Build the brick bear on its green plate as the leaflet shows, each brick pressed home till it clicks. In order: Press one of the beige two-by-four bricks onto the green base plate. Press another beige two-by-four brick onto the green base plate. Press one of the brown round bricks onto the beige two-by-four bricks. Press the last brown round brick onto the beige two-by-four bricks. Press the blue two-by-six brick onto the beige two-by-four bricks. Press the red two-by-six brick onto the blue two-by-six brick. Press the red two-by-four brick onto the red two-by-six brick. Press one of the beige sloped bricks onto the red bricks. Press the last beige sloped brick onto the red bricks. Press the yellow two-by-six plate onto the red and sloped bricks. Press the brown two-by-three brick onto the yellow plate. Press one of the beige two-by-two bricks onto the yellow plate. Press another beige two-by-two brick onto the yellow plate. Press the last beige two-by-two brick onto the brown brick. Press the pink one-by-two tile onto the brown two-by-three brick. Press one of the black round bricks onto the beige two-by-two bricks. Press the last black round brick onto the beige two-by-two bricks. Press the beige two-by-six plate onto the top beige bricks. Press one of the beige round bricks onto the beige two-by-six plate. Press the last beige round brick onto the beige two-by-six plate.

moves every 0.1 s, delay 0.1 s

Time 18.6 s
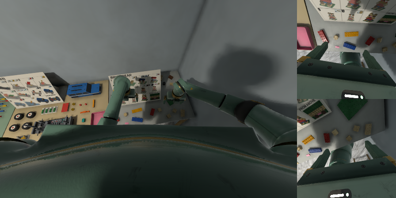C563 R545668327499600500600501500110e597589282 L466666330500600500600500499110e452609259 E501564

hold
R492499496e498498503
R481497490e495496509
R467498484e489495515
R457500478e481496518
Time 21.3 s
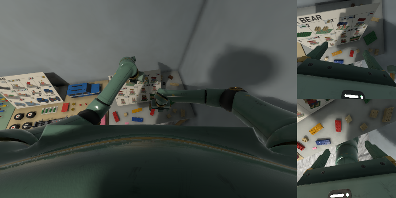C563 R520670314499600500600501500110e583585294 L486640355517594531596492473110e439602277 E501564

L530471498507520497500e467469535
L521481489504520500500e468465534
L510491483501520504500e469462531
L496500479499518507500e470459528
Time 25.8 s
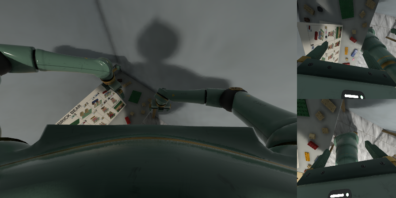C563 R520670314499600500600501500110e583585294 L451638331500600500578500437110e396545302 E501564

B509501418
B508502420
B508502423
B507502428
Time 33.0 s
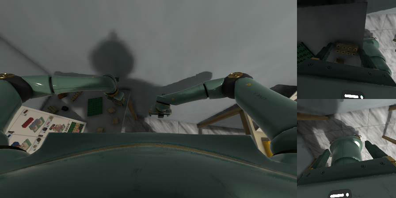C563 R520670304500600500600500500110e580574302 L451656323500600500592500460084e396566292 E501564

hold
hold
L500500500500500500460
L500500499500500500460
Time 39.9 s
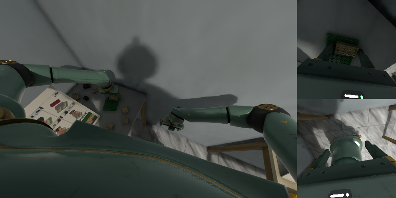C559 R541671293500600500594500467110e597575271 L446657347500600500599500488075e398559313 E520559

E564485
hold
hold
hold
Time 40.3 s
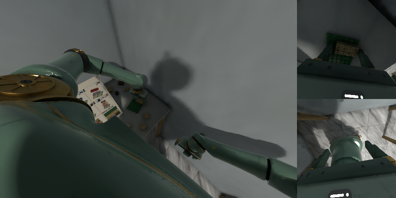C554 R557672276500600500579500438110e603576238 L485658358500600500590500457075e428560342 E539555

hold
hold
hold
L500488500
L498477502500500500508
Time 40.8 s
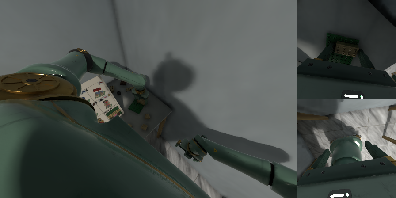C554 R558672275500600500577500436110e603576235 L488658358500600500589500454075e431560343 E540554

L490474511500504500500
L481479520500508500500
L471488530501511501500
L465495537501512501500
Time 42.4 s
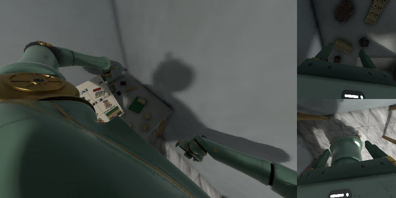C554 R558672275500600500577500436110e603576235 L428648390498600504550505414083e409549334 E540554

L495505501
L499503500
hold
hold
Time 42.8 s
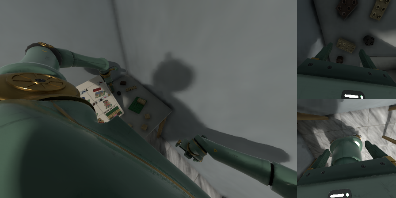C554 R558672275500600500577500436110e603576235 L425651390497600505547506412083e409550334 E540554

L500500499
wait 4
L500499500
hold
L501499500
hold
hold
hold
L498502500497505501500
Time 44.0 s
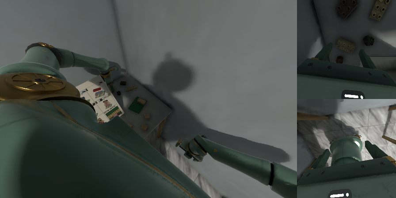C554 R558672275500600500577500436110e603576235 L425651390497600505547506412083e409550334 E540554

L497504500495511503500
L497505500494513504500e513506508
L497505500494512504500
L498507500497508503500
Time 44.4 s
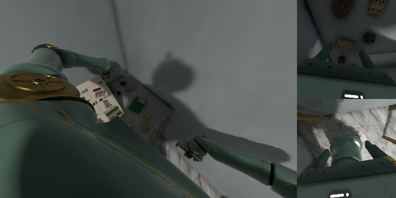C554 R558672275500600500577500436110e603576235 L424652390494600499536501407083e412552336 E540554

L499511499
L500512500
L499510500
L500507499
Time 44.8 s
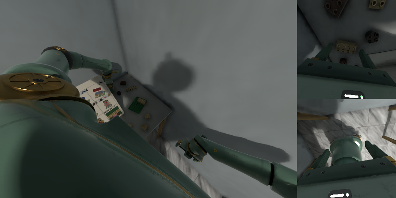C554 R558672275500600500577500436110e603576235 L424656390491600497529500404083e416556337 E540554

L500505500
hold
hold
hold
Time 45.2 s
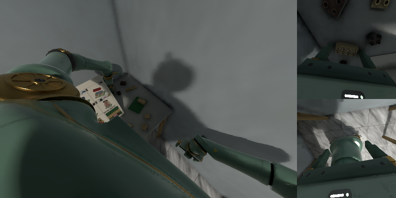C554 R558672275500600500577500436110e603576235 L424659390491600497530500404083e417557338 E540554

L500499499500500500460
L500500499500500500460
L500500500500500500460
L500500500500500500490
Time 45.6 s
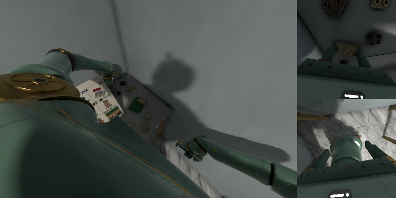C554 R558672275500600500577500436110e603576235 L424659390491600497530500404062e417557338 E540554

L500500500500500500490
L499500499500500500490
hold
hold
L500500500
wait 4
L500485500
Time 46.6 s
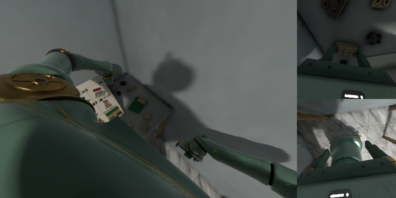C554 R558672275500600500577500436110e603576235 L424659390491600497530500404062e417557338 E540554

L503473500500499500500
L516475498500495500500
L533487496499491500500
L545494496499488500500
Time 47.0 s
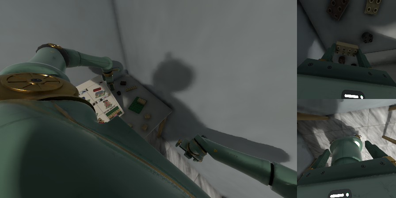C554 R558672275500600500577500436110e603576235 L428651390491600497534500406062e414553337 E540554

L551494496500486500500
L552494493500486500500
L551494490500486500500
L549495484500485500500e515499508
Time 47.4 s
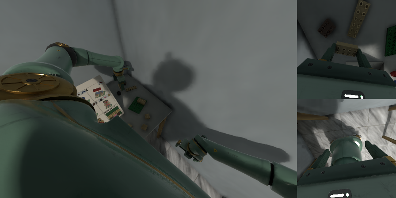C554 R558672275500600500577500436110e603576235 L446649388492600495549500413062e419553340 E540554

L546495478500485500500e513497507
L541496469500486499500
L535498463500486499500
L528500456499486500500
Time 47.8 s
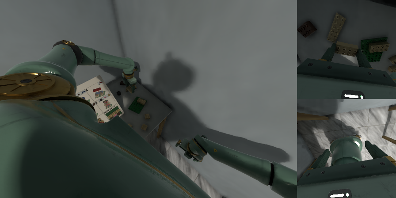C554 R558672275500600500577500436110e603576235 L467647377493600494568500427062e424553343 E540554

L522501452499485500500
L518501450499485500500
L515502450499486499500
L512501457499488500500
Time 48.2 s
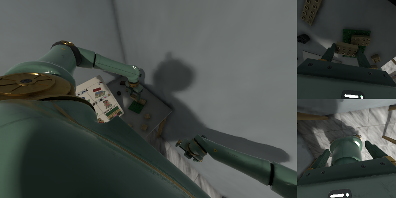C554 R558672275500600500577500436110e603576235 L477647358494600493582500442062e423553342 E540554

L509501466499490500500
L506501477500493500500
L504500486500496500500
L502500492
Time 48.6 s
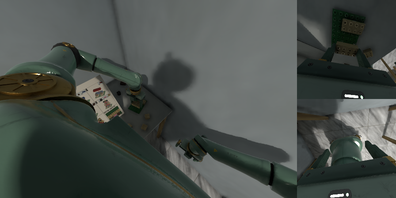C554 R558672275500600500577500436110e603576235 L480648345495600492588500453062e423554342 E540554

L501500496
hold
hold
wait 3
L500513500
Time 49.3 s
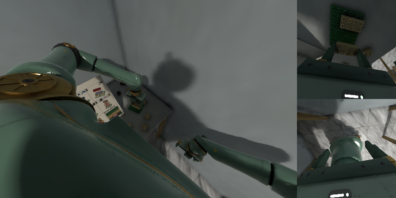C554 R558672275500600500577500436110e603576235 L481648344495600492589500454062e423554342 E540554

L501524501501499499500e510509502
L501521501
L500510500
L499504499
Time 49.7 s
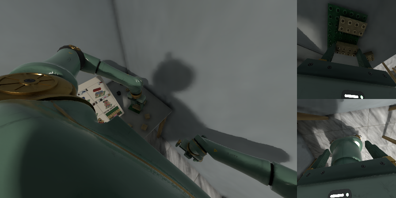C554 R558672275500600500577500436110e603576235 L481655344496600492589500455062e426557342 E540554

L500502499
L500501500
L500502500
L500504500
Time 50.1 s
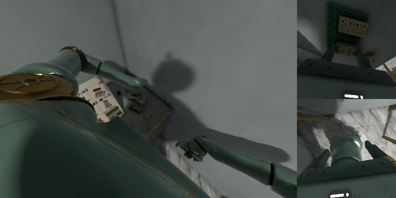C554 R558672275500600500577500436110e603576235 L481656344496600492589500455062e426557342 E540554

L500507500
L500509500
L499511499
L499513499
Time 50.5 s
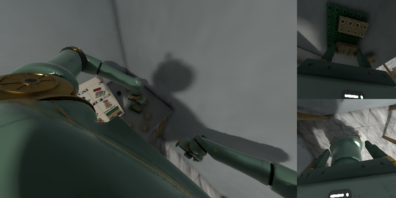C554 R558672275500600500577500436110e603576236 L481657345496600492589500455062e427558343 E540554

hold
L499507499
L499503500
hold
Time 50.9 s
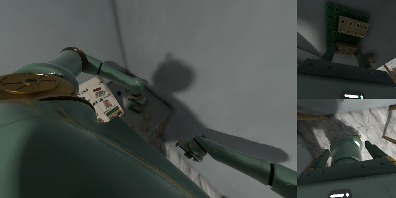C554 R558672275500600500577500436110e603576236 L481657345496600492589500455062e427558343 E540554

hold
L500502500
hold
hold
L500501500
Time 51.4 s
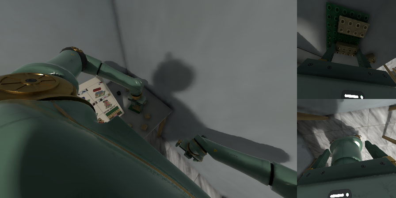C554 R558672275500600500577500436110e603576235 L481657344496600492589500455062e427558342 E540554

L500500500500500500514
L500499500500500500513
hold
hold
hold
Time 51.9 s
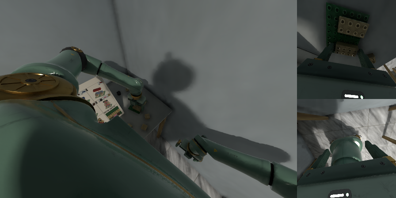C554 R558672275500600500577500436110e603576235 L481657344496600492589500455075e426558342 E540554

hold
L500489499
L499479502500499500476
L494481517501494500500
L487489532502489501500
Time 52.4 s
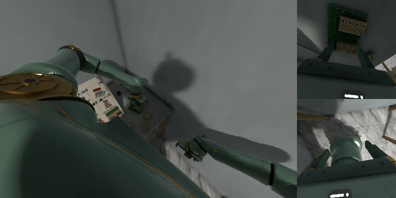C554 R558672275500600500577500436110e603576235 L481653345496600492589500455071e425556342 E540554

L483493543503486502500
L480493547503484502500
L475493548504483502500
L472494546504483502500
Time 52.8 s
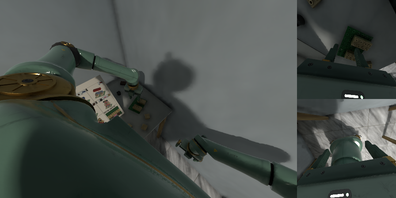C554 R558672275500600500577500436110e603576235 L474649361495600495596503473051e422553341 E540554

L467496543505484502500
L463496539505484501500
L458497533505484501500
L454499527505483501500
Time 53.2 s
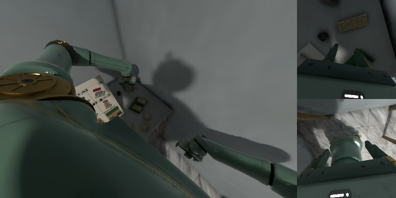C554 R558672275500600500577500436110e603576235 L461647379494600499600506497051e419551340 E540554

L450501520505483501500
L447501514506484500500
L446502506506484500500
L447503500505484500500
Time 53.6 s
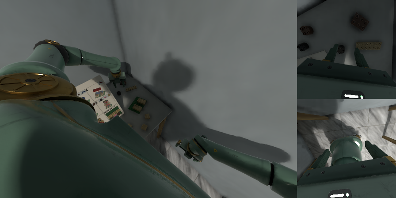C554 R558672275500600500577500436110e603576235 L443647387492600504598507519051e412550337 E540554

L447504495505484500500
L448504492506484500500
L456504491505486500500
L465503492504489499500
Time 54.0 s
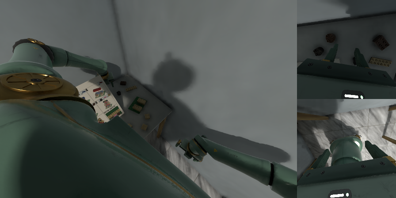C554 R558672275500600500577500436110e603576235 L421649387491599510591504541051e404546331 E540554

L477502494503493499500
L485501496502495500500
L492500497
L496500498500499500500
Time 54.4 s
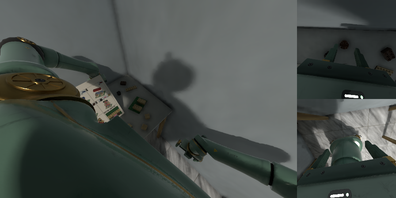C554 R558672275500600500577500436110e603576235 L408650384490599514584501555051e400544328 E540554

L499500499
hold
hold
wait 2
L500502501500504500500
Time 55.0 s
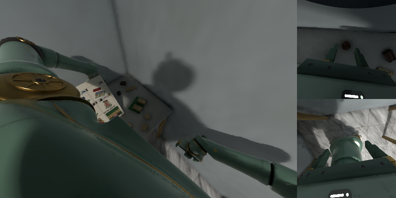C554 R558672275500600500577500436110e603576235 L406650383490599514583501556051e400543328 E540554

L500504501500509500500
L499505500500511500500
L498505500501510500500
L499508500501506500500
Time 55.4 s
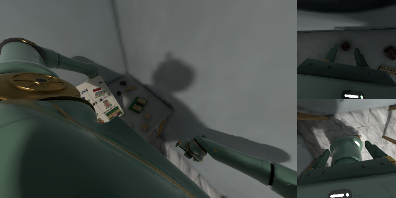C554 R558672275500600500577500436110e603576235 L406652384491599515588501547051e401544328 E540554

L500510500
L500511500
L500510500
L499508499
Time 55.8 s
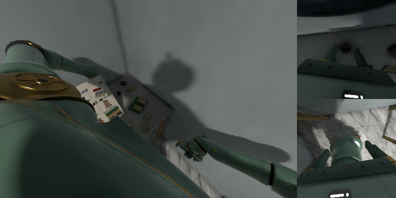C554 R558672275500600500577500436110e603576235 L406655384492598516591500542051e402547329 E540554

L500505499
L500502500
L500501500
hold
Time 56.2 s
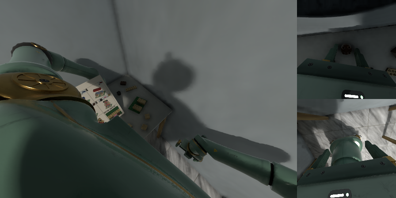C554 R558672275500600500577500436110e603576235 L406658384492598516591500542051e403548330 E540554

L500500499500500500460
L500499499500500500460
L500499500500500500463
L500499500
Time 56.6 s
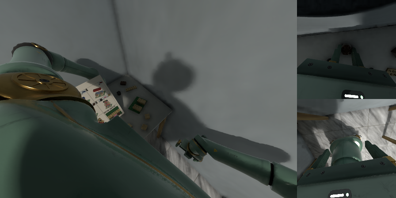C554 R558672275500600500577500436110e603576235 L406658384492598516591500542030e403548330 E540554

hold
hold
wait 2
L500485500
L503472501
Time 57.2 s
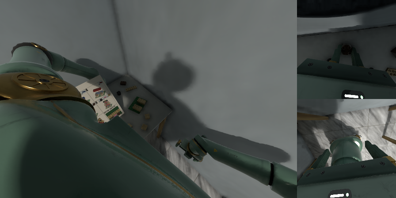C554 R558672275500600500577500436110e603576235 L406658384492598516591500542030e403548330 E540554

L516474507500498500500
L533485512499496500500
L546491518499494500500
L551491519500494500500
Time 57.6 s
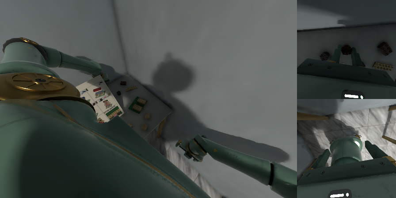C554 R558672275500600500577500436110e603576235 L415649388492599515589501546030e402545329 E540554

L554490515501494500500
L556491511501494500500
L556493505500493500500
L557495499500493500500
